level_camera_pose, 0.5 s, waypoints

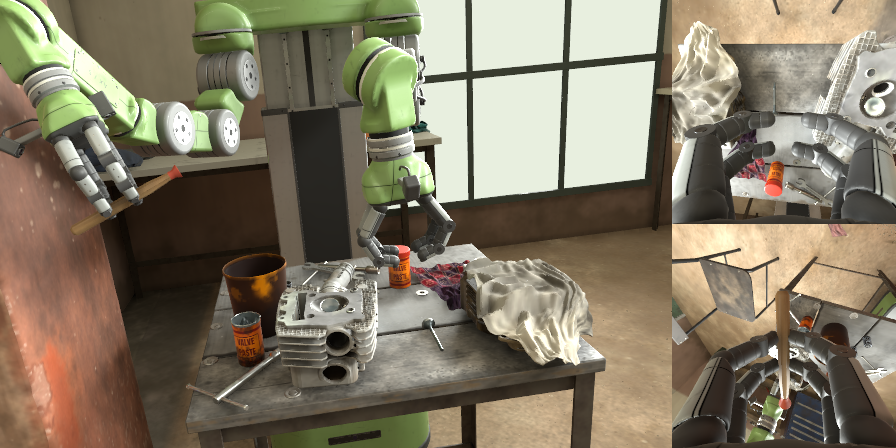R -291 138 630, 43 87 -24, -24 36 90, 7, tips 18 -12 146, 18 11 146, -18 11 146, -18 -12 145. L 78 267 666, 10 100 0, -99 10 -10, 25, tips 18 24 131, 18 -17 130, -18 -17 130, -18 17 130. Base. Camera 398, -3 29 96, 100 9 0
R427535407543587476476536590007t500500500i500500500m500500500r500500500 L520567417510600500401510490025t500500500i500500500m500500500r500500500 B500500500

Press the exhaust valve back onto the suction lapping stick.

R427534408543587476476536590000t500524487i501464476m501466479r501535479 L523570417510600500401510490013t500491498i500507497m500507497r500493498
